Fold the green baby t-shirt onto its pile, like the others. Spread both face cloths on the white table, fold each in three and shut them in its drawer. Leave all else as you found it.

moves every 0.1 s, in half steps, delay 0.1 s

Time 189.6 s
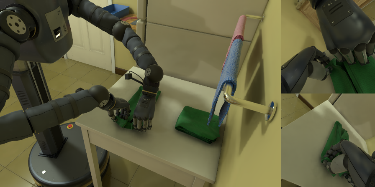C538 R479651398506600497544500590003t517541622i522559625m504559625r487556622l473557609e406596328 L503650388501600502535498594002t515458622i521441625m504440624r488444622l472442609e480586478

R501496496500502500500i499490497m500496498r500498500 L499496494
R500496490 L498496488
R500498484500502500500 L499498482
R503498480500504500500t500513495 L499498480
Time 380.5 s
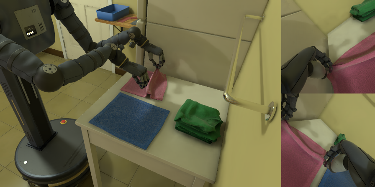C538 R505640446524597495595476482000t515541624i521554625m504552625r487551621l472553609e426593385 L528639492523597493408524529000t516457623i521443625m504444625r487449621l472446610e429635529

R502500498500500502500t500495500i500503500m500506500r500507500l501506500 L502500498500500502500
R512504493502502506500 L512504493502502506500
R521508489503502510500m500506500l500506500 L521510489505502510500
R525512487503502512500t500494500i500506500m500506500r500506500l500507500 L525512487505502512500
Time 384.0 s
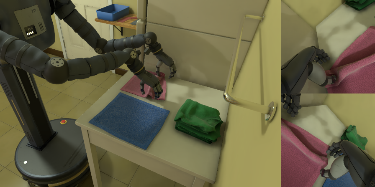C538 R516649441500600499598500479052t515514624i521580625m504580625r488580621l473582609e429592395 L538650485500600500406500535052t515487624i521420626m504419626r487419621l472417609e445625521

R500482502502496502500e506482492 L498476502
R500482502500494500500e507476490 L498476500
R500486504500494500500e506480494 L496482500
R500492506500494500500e504484496 L494488502
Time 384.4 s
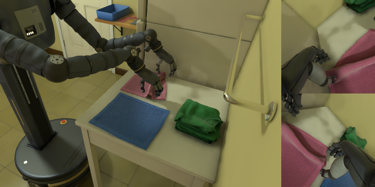C538 R516646442500600500598500481052t515514624i521580625m504580625r488580621l473582609e430589394 L538646485500600500406500535052t515487624i521420626m504419626r487419621l472417609e446625521

R498496506500492500500 L486492507
R498496506500492500500 L480494509
R500496506500494500500 L479498511
R500498504500496500500 L480500509
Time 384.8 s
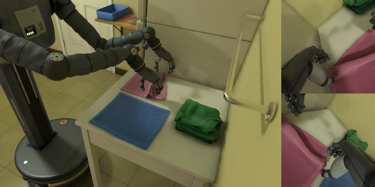C538 R516645443500600500599500487052t515514624i521580625m504580625r488580621l473582609e431587393 L535644487500600500406500534052t515487624i521420626m504419626r487419621l472417609e443626523

L488500505
hold
hold
R500506500500498500500 L500504500
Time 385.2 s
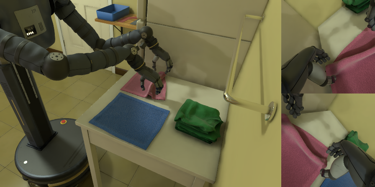C538 R516645444500600500599500489052t515514624i521580625m504580625r488580621l473582609e431587393 L533644488500600500406500535052t515487624i521420626m504419626r487419621l472417609e442627524

R500512502 L500508502
R500516502500496500500 L500512502
R502516502 L500514500
R502518502500496500500 L500516500
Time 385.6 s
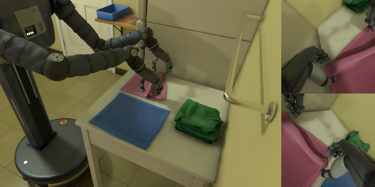C538 R516647444500600500600500491052t515514624i521580625m504580625r488580621l473582609e431588394 L533646488500600500406500535052t515487624i521420626m504419626r487419621l472417609e442628524

R502520502500494500500 L500518500500502502500
R502520502500494500500 L500518502
R502518502500496500500 L500516502500500500500
R502516502502496498500 L500512502
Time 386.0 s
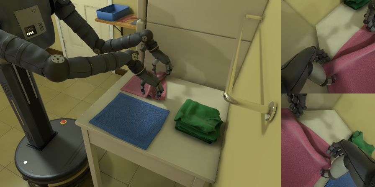C538 R517652444499600500600501495052t515514624i521580625m504580625r488580621l473582609e430590395 L533650488499600500406499535052t515487624i521420626m504419626r487419621l472417609e441628525

R500512502 L500510500
R500508500500498500500
hold
hold
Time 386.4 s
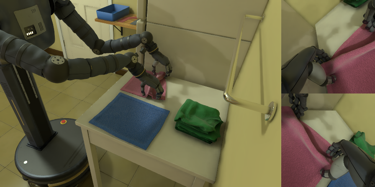C538 R517653444500600500600500497052t515513624i521580625m504580625r488580621l473582609e430591395 L533651489500600500406500535052t515487624i521420626m504419626r487419621l472417609e440628525

Rt500501500r500498500l500498500 Lt500499500i500501500m500501500r500504500l500504500
Rt500507500i500497500m501499500r500495500l500495500 Lt500494500i500503500m500502500r500507500l500507500
Rt501513499i500494500m501497500r500495500 Lt500499500i500501500m500501500r500502500l500502500
Rt501517498i500491499m500496499 Lt500495500i500503500m500502500r500504500l500504500
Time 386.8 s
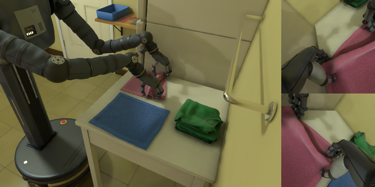C538 R517653444500600500600500497050t515515624i521580625m504580625r488577621l473579609e430591395 L533651489500600500406500535048t515484624i521422626m504420626r487424621l472422609e440628525

Rt501515497i500491499m500495499r500497500l500497500 Lt500501500i500501500m500501500r500499500l500499500
Rt500509499m500495500r500495500l500495500 Lt500496499i500503499m500502499r500504500l500504500
Rt500502500m500496500r500494500l499494500 Lt500499500i500502500m500504500r501500500l501500500
Rt499497501i500499500m500497501r500495500 Lt500496500i500503500m500502500r500504500l500504500
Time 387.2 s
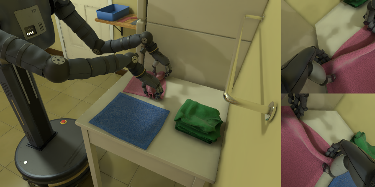C538 R517653445500600500600500497026t516531622i521571624m504574624r488571622l473573609e430591395 L533651489500600500406500535042t515481624i521425625m504423625r487426621l472424609e440628525

Rr500496500l500496500 Lt500491499i500505500m500502500r500503500l500503500
Rt499496502i500500501m500498501 Lt501485498i500509499m500504499r500504500l500504500
Rt500496501 Lm500505499r500504500l500504500
Rt500496501m500499500r500501500l500501500 Lt500493499i500505499r500504500l500504500
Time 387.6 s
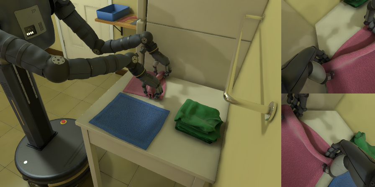C538 R517653445501600500600499497028t515528623i521570625m504572625r488567621l473570609e430591395 L533651489500600500406500535024t516469623i521433625m504427625r488430621l473428609e440628525

Rt500494501i500502500m500501500r500504500l500504500 Lt500499500m500503500r500505500l500505500
Rt500494501i500503500r500506500l500506500 Lt499502501i500501500m500502500r500505500l500504500
Rt500494501m500502501 Lt499504501i500500501l500503500
Rt500494501 Ll500502500
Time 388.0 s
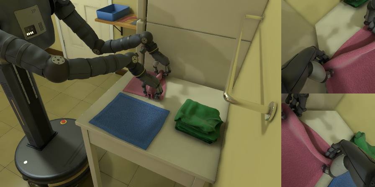C538 R517653445500600500600500497032t515525624i521572625m504572625r488573622l473575609e430591395 L533651489500600500406500535022t515469623i521434625m504430625r488435621l472433609e440628525

Rt500498501r500498500l500498500 Lr500501500l500502500
Rt500498501i500499501m500499501r500498500l500498500 Lt500503501i500499500m500500501r500499500l500499500
Rt500498500 Lt500505501i500497500m500499501r500495500l500495500
Lt500506501i500495500r500493500l500493500
Ri500499500 Lm500499500r500494500l500494500
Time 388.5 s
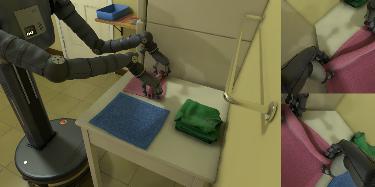C538 R517653445500600500600500497033t515523624i521571626m504571626r488571621l473573609e430591395 L533651489500600500406500535029t515475624i521431625m504430625r487432621l472430609e440628525

hold
Rt500501501i500498500m500498500r500498500l500498500 Lt500499500i500501500m500501500r500501500l500501500
Rt500504500i500495499r500493500l500493500
Rt501511498i500492498m500496499r500493500l500493500
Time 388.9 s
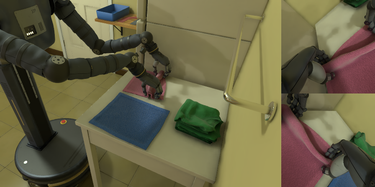C538 R517653445501600500600499497031t515523625i521570626m504570625r488569622l473571609e430591395 L533651489500600500406500535031t515476625i521430625m504430625r488430621l472428609e440628525

Rt501514497i500491498m500495499r500493500l500493500
Ri500493499 Lt500498500i500502500m500502500r500502500l500502500
Rt500507498i500495499m500497499r500497500l500497500 Lt500494499r500505500l500505500
Rt500501500i500497500m500498500r500497500l500497500 Lt501488497i500505499m500503499r500505500l500505500
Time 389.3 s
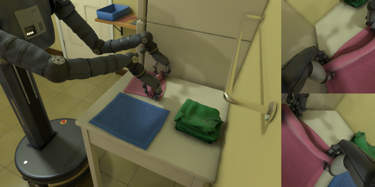C538 R517653445500600500600500497012t516536622i521561624m504565624r488562622l473564609e430591395 L533651489500600500406500535027t515474624i521432625m504432625r488432621l472430609e440628525

Rt500498501i500499500 Lt501485496i500507498m500504498r500505500l500505500
Rt500497501 Lm500504499
Rr500498500l500498500 Lt500492498i500505499
Rm500499501 Lm500502500r500501500
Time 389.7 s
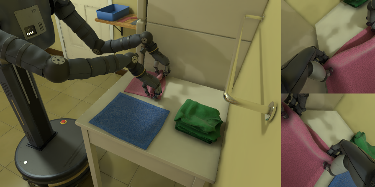C538 R517653445500600500600500497012t516535622i521560624m504564624r488559622l473561609e430591395 L533651489500600500406500535009t516461621i521438624m504436624r488437621l472435609e440628525

Rt500503499i500497499m500498500 Lt501495499i500504500m500502500r500502500l500502500
Rt500507499i500495499m500497500 Lt501494498m500503499
Rt500508498 Li500504499r500502500l500503500
Rt500507498i499496499m500497499r500499500l499499500 Lt501493498i500505499m500503500r500502500
Rt500507498i499495499m500497500r500498500l499498500 Lr500502500
hold
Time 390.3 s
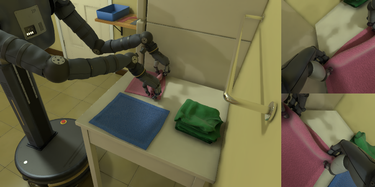C538 R517654445500600500600500497005t516539622i520558624m504560624r488557622l472559609e430591395 L533651489500600500406500535007t516460622i521439625m504438625r488440622l472439609e440628525

Rl500498500 Li499506498m500503499r500502500l501502500
Rt501507498i500494499m500497500r500498500 Lt501492497
Rl500498500 Lm500503499
Rt501508497m500497499 Lr500501500
Rt500509497i500493498m500497499r500498500l500498500
Rm500497499
hold
Rt500510497m500496499l500499500
Ri500493497r500499500
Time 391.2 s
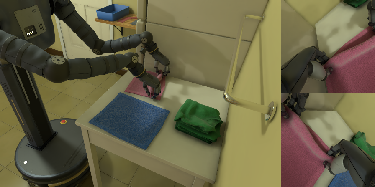C538 R517653445500600500600500497004t516539623i521557625m504558625r488553622l472555609e430591395 L533651489500600500406500535006t516460622i520439624m504439624r488442622l473440609e440628525

hold
Ri499492498l500499500
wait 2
Rt501511496i500492497m501496499r500499500
Ri500492497l500499500
hold
R498504498m500496499
R498498498500502500500 L500494500498500498500
R496490498500502498500 L500488502498498496500
R494480498500502496500i500491497 L498484502498498494500
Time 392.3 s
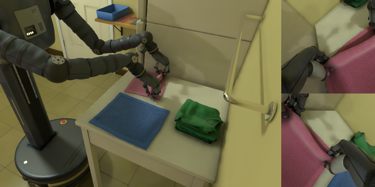C538 R517653444501600500600499496003t516538623i521556625m504557625r488552622l472554609e430591394 L533651489500600499406501535006t516460622i520439624m504439625r488442622l473440609e440629525

R492474498500502494500 L494480502498498494500
R492472500498502492500t500512496 L492478502498498494500
R490472501498502492500t500512496m500496498r500499500e501484482 L492478502498498492500
R488474503500502492500 L490480505497498490500
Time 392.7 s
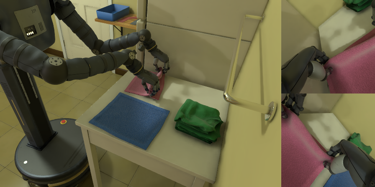C538 R516647445506600499600494495003t516539623i522556625m504557625r488552622l472553609e429589390 L532646489505600498406506533006t515460622i520439624m504439625r488442622l473440609e438630526

R486476503500502492500l500499500 L488480507497498490500t501492498
R482478503499502490500t500512496 L486480507497496490500
R480478503499502488500 L484478507495496488500
R478482507499502488500m500495498 L480482507495496488500i500507498m501504499r500501500l500501500
